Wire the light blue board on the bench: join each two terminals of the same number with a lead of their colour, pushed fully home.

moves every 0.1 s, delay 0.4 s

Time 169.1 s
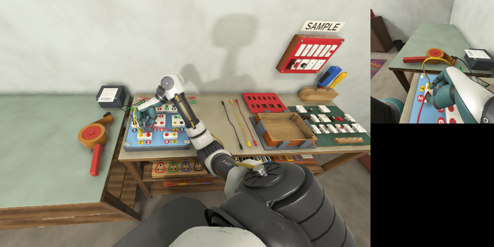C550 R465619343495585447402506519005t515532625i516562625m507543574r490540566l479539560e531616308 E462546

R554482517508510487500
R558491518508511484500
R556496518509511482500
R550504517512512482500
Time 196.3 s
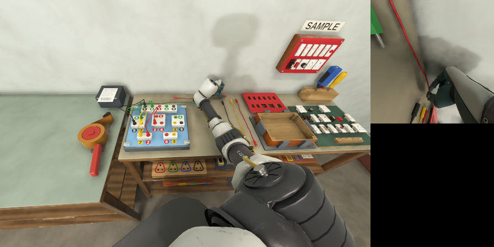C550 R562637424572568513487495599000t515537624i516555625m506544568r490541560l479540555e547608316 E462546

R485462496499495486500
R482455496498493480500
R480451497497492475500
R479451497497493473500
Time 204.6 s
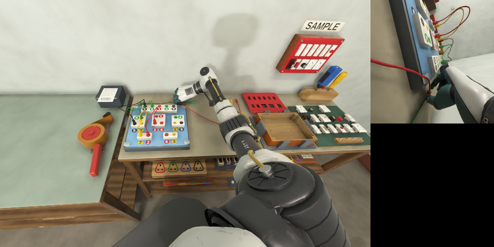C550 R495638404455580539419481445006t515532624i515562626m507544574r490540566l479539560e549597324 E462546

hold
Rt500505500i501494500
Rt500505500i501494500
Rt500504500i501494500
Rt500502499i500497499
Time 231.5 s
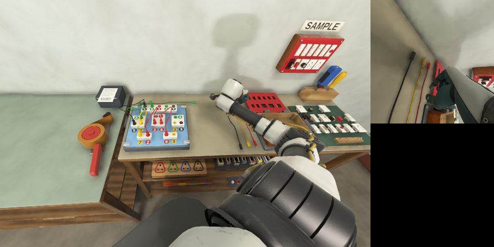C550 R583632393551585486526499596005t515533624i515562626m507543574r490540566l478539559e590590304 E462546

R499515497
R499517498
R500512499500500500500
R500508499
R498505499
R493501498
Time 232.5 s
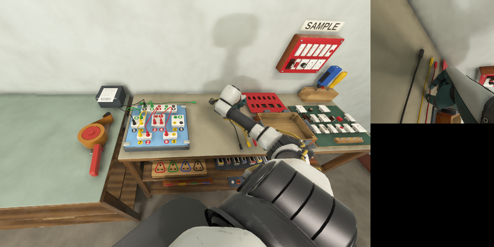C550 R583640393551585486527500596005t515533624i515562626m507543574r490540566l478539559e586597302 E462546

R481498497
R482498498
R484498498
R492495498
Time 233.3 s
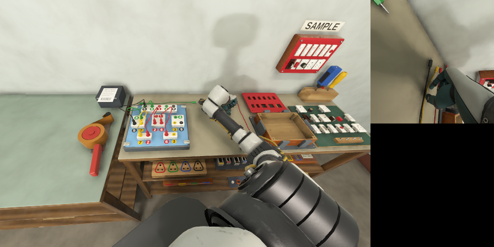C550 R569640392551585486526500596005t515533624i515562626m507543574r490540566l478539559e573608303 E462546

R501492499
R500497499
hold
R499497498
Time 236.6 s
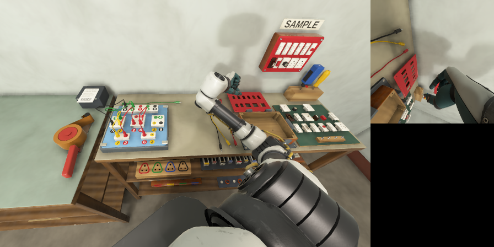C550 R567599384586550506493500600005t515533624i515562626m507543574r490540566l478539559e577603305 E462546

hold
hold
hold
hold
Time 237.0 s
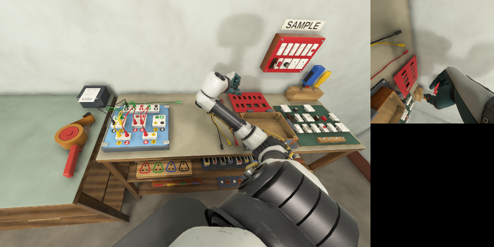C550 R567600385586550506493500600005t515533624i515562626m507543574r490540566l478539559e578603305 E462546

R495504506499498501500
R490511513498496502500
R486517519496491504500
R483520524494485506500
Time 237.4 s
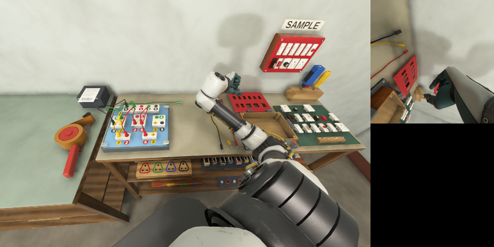C550 R567600385587550506493500600005t515533624i515562626m507543574r490540566l478539559e578603305 E462546

R482523526493480508500
R483525526492477509500
R485526523492476510500
R487527521492475512500
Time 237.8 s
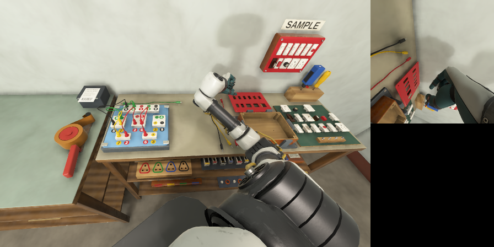C550 R563605391584554512483504599005t515533624i515562626m507543574r490540566l478539559e573606305 E462546

R491527516494476513500
R494524510497477513500
R497520505498479513500
R498515502499482513500
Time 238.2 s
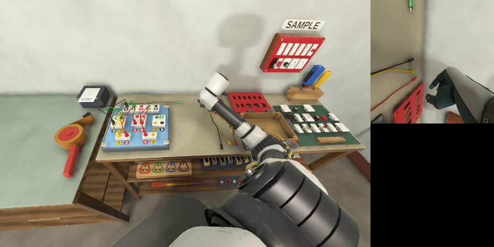C550 R556617403569566530452511587005t515533624i515562626m507543574r490540566l478539559e577603306 E462546

R498514502499489509500
R498515502499494505500
R497510502
R499502500
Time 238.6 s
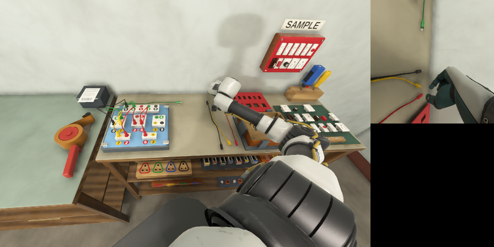C550 R553628408545578544426505568005t515533624i515562626m507543574r490540566l478539559e592587305 E462546

hold
hold
hold
hold
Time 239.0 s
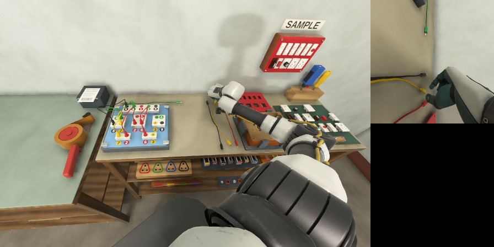C550 R552633409536581546421500561005t515533624i515562626m507543574r490540566l478539559e594585304 E462546

hold
R499501498505498498500
R498505496510496495500
R498507495513495494500
R498506495513495494500
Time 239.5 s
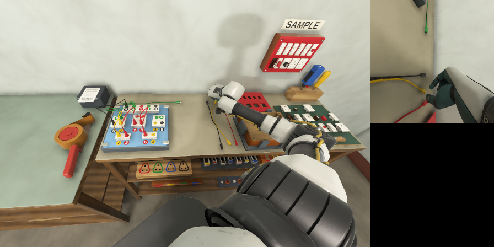C550 R552633409536581546421500561005t515533624i515562626m507543574r490540566l478539559e594585304 E462546

R498506495512495493500
R498506495512495493500
R498506496513495494500
R498507497512495494500t500501500i500498500
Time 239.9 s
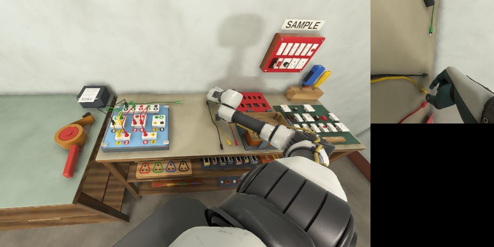C550 R551636409538571559418497557005t515533624i515562626m507543574r490540566l478539559e594588301 E462546

R499509497507497496500t501505498i501494498m500500499r500500499l501500499
R499508499t500504500i500496500m500500501r500501500l500500501
R499506500t500503499i500496499m499500500r500500499l501500500
R499503500t500503499i500497499m500500497r500500497l500501498
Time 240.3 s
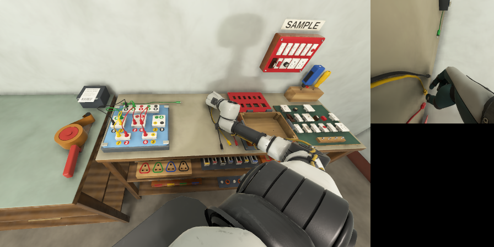C550 R551638408539556573414495550005t515533624i515562626m507543574r490540566l478539559e593595295 E462546

R501500502t501500500i500499500m500501500r500500501l501500500
R503500504t501503499i501496499m500500499r500500499l500500499
Rm500500498r500501498l500500498
Rm500500497r500500497
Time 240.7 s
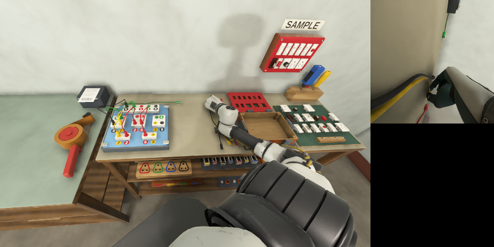C550 R550642408539552576413495548000t514537624i516556625m506543574r490540565l479539559e591601292 E462546

R501500500t501502500m500500497r500500497l500500498
Rm500500497r500501497l500501498
Rm500500497
hold
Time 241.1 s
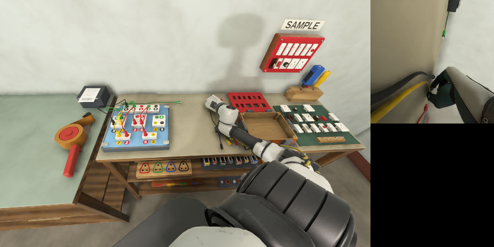C550 R551642409539552576413495548000t515538623i516555625m506544571r490541563l479540557e590602293 E462546

R501500500498500501500
R502497501494500503500
R502493501489501505500
R501488501487500506500
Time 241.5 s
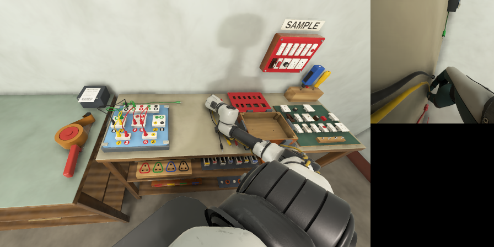C550 R551642409539552576413495548000t515538623i516555625m506544568r490541560l478541555e590602293 E462546

R499483500489500505500i500498500
R499483499493500503500
Rm500500501
Ri500497499
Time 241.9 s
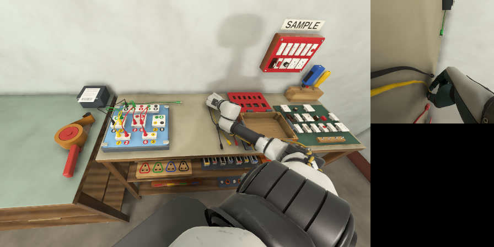C550 R551641409536562570413496549000t515538624i517555625m506544567r490541560l478541554e592598295 E462546

Rr500500501
hold
R495494497501500499500
R487489495501501498500
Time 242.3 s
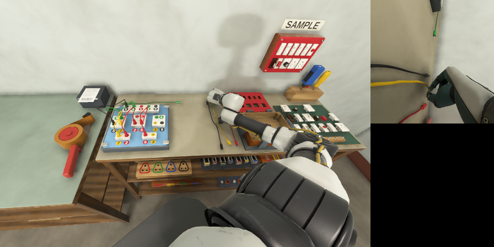C550 R551637409534569564413497549000t515538624i516555625m506544568r490541560l478541554e596588300 E462546

R478483493503502496500
R471479491507501493500
R465474489511498492500
R460469487514494493500
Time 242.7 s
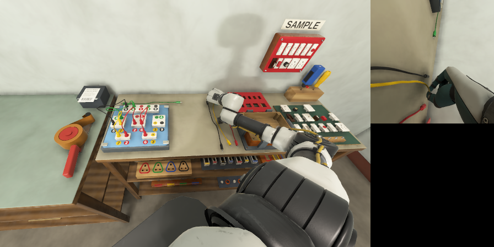C550 R550636409534568565413497549000t515537624i516554625m506544568r490541561l478541554e595588299 E462546

R455468485515488494500
R451470484515483496500
R449476485512479499500
R447484486508476501500
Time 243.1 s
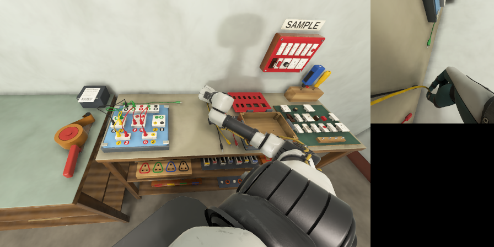C550 R537626405539557572412499548000t515537624i516554625m506544568r490541561l478541554e590598298 E462546

R450493488503476502500t500503499
R455499490499478503500t500504499i500497499r500500499
R459502492496479503500i501496499m500500499
R462503493494480502500t500505499m500500498r500500498l500500499
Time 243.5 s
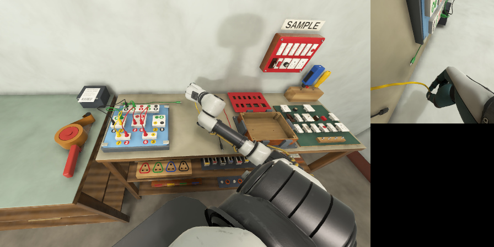C550 R516615400521540589403496524000t515537624i516554625m506544568r490541561l478541554e583608294 E462546

R462504494492481501500
R460506496490480499500i500495498
R461508501487479496500t500505498m500500499r499501499
R466511508484479493500
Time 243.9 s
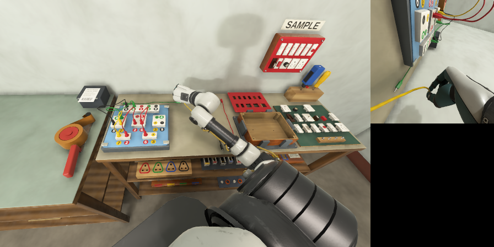C550 R497615396491541591400493494000t515538624i516554625m506544568r490541560l478541554e575613295 E462546

R473515512483481490500i501495498l501500499
R481520514482483487500
R488523511483486486500
R493525507485488486500
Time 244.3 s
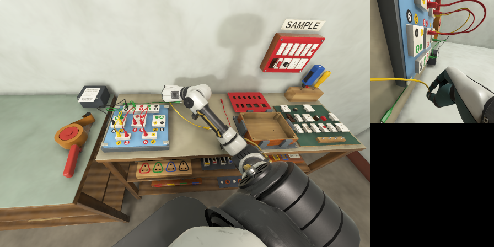C550 R480619396469555577406493467000t515538624i516554625m507544566r490542558l478541553e563614303 E462546

R496525503489492489500
R498520501494497494500
R499514499t500504499
Rt500503500i500497500m500500501r500500501l500500501
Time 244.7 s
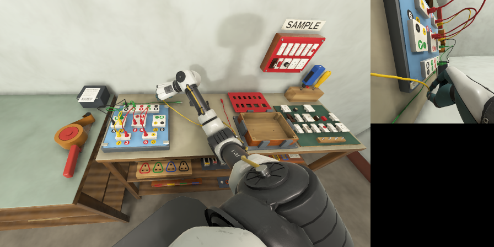C550 R473629400465577553415498447000t515538624i516554625m507544566r490542558l479541553e540608317 E462546

R501501498500500500500i500497499
Rm500500502r500499502
Rt501504499i501496499l501500501
R499498498
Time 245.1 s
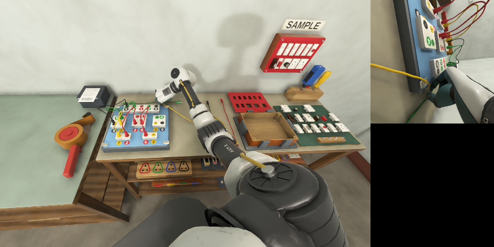C550 R472637401469584545418500443000t515538624i516554625m507544566r490542558l479541553e530603321 E462546

hold
Rt500505499
Ri500496499
R500498498
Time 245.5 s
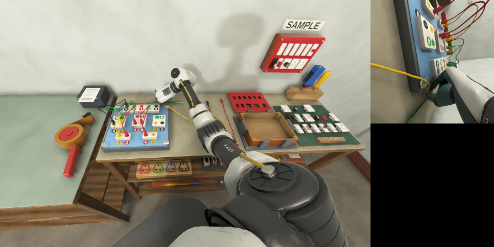C550 R472637401469584545418500443000t515538624i516554625m507544568r490541560l479540554e530603321 E462546

Ri501495498
Rt501506498
hold
hold
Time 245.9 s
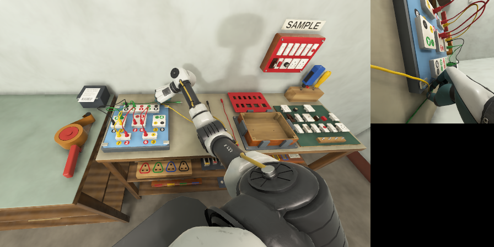C550 R471637401469584545418500443000t515538625i516554626m507544568r490541560l479540554e529603321 E462546

Rt500504499i500496499
Rt500500499i500501500m500500502r500500502l500500502
Rt500496500i499506500m500501503r500498503l500499504
Rt500495500i499507500m500501504r500498504
Rt500495500i499508500m500500502l501499503
Ri499507500m500500502r500500502l500500502
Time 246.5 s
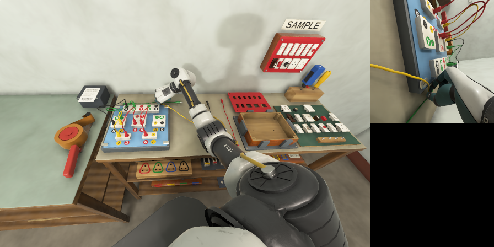C550 R471637401469584545418500443000t515538624i516554625m507544568r490541560l479540554e529603321 E462546

Rt500499500i499507501l500500501
Rm500500501r500501501
R498496498i499505501m500499501
R498492500
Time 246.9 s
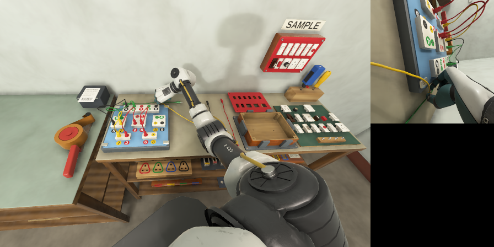C550 R471637401469584545418500443003t515533624i516558625m507545572r490539564l479539558e529603321 E462546

R496484504m500499501
R495476508i500499500
R495477507i500497500
R497487503
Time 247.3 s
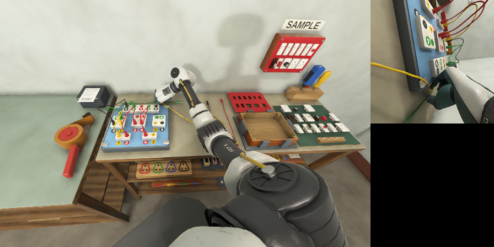C550 R471637401469584545418500443006t515532624i515562625m507545573r490540566l478539559e529603321 E462546

Ri500498500
hold
hold
hold
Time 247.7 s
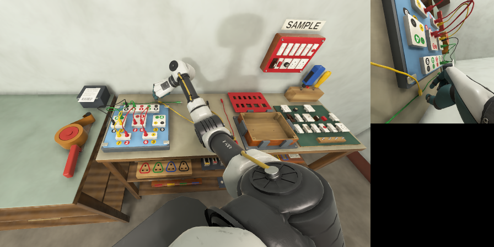C550 R470629404469584545418500443006t515532624i515563626m507544574r490540566l478539559e526598324 E462546

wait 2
R502504499498500502500
R503510499496500503500
R504513499495500504500
R503512499495500504500
R503510497496500502500
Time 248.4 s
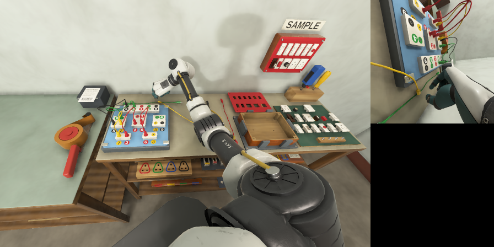C550 R469629404469584545418500443005t515532624i515561626m507544574r490540566l478539559e526598324 E462546

R503508495
R502506494500500500500
R501503496
hold
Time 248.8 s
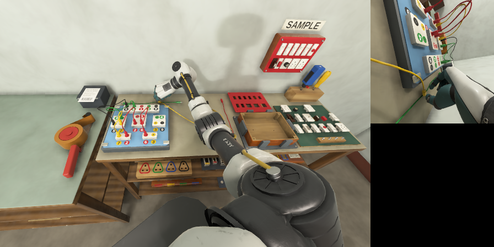C550 R470634404464585539418492443005t515532624i515561626m507544574r490540566l478539559e527596325 E462546

hold
hold
Rt500505500i501494500
hold
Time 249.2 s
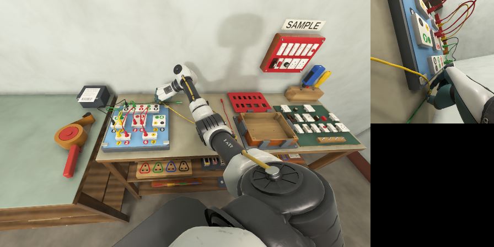C550 R471638403464585538418491443005t515532624i515561626m507544574r490540566l478539559e528598325 E462546

Rt500505500i501493500
Rt500505500i501493499
Rt500501499i500497499
Rt501506498i501494498m500500498r500500499l501500499
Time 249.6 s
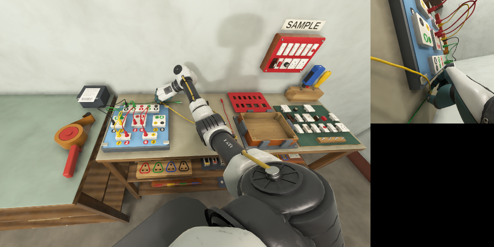C550 R471638403464585538418491443001t515535624i516559626m507544574r490540566l478539559e528598325 E462546

Rt501508498i501492498m500500497r500500497l501500497
Rm500500497
R500496498m500500497r500500497l500500497
R500493498m500500497r500500497
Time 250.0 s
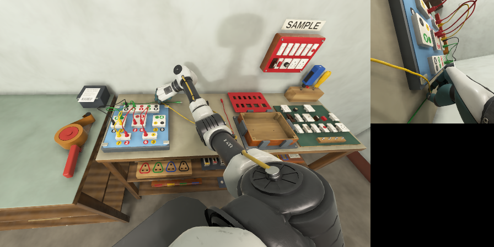C550 R471638403464585538418491443000t515536625i516555626m507544574r490540566l478539559e528598325 E462546

R501488498t501508498i502492498m500500497r500501498l500501498
R500484498
R500485499
R500490499i501492497m500500499r500501499l500500499
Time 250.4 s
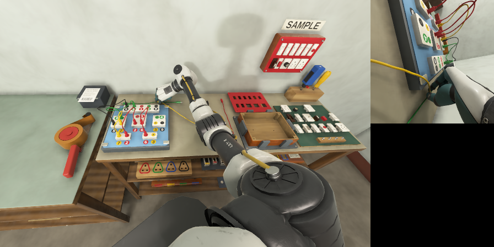C550 R471637403464585538418491443000t515537625i516554626m507544570r490540562l479539556e528598325 E462546

R500496498
hold
Rt501512497i500492497
hold
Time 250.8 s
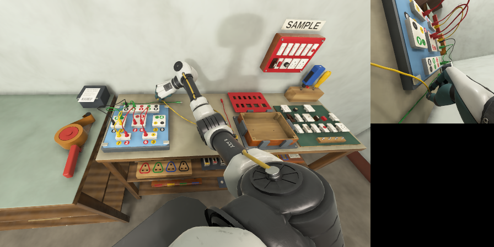C550 R471632403464585538418491443000t515536625i518553626m507544568r490541561l479540555e529597325 E462546

R500497498t501513497
R501491493498502503500t502515496i502492497m500500499r500500499
R502484486496504507500i502491497
R503479480492507511500m500501499l500501499
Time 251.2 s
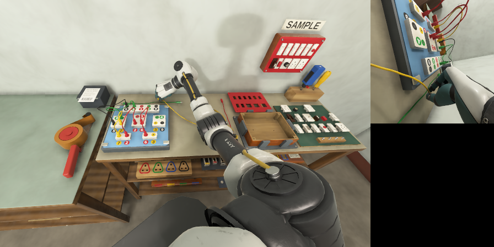C550 R471632403464585538418491443000t514535626i517550625m507544567r490541560l478540554e529597325 E462546

R504477477488510515500
R504477475483511514500
R503477472480511511500
R501479468477511505500
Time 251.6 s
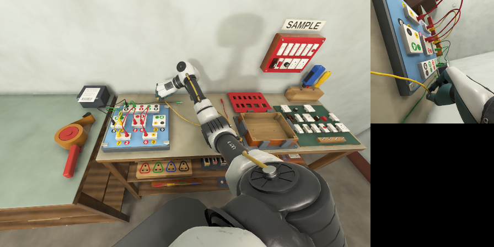C550 R472628399460584536417483447000t514535626i518551625m507544566r490541559l478540554e533600323 E462546

R501483465476509499500
R501486464476507494500
R501489463476506490500
R501490462477505488500
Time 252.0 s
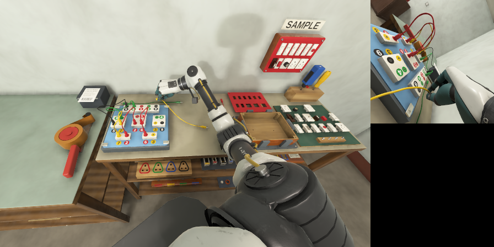C550 R473620388451584522415458469000t514536626i518551626m507545566r490541559l478541553e548604319 E462546

R501492462477505487500
R501492462477505486500
R500491463478505485500
R501486465479505485500
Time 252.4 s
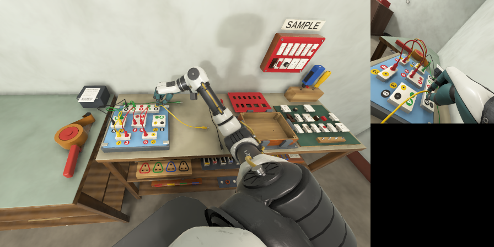C550 R474615373461592496408461493000t514536626i518551625m507545566r490541559l478541553e555606316 E462546

R500485469480505486500
R494497472482505488500
R486513476486504491500
R485518481492502495500
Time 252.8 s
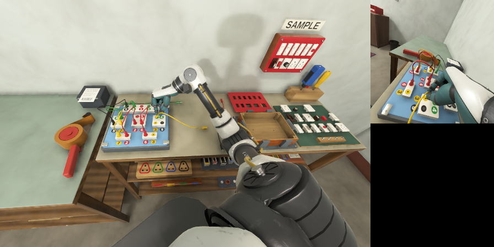C550 R475612356479593469402481509000t514536626i518551625m507545566r490541559l478541553e554607315 E462546

R489515486
R495508492
R499502496500500500500
hold
